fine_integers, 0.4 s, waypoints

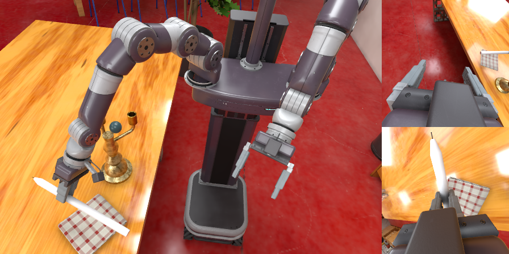R 521 -548 140, 40 -31 -86, -86 21 -47, 20. L 505 -25 304, 69 -34 -64, -44 -90 1, 94. Camera 873 -183 871, -68 -3 -73, -10 99 6
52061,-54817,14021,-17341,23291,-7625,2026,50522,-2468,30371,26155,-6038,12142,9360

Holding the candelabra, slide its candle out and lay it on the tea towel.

52214,-53179,8474,-16208,25507,-3714,24,50832,-1798,30407,26287,-5869,12210,9400
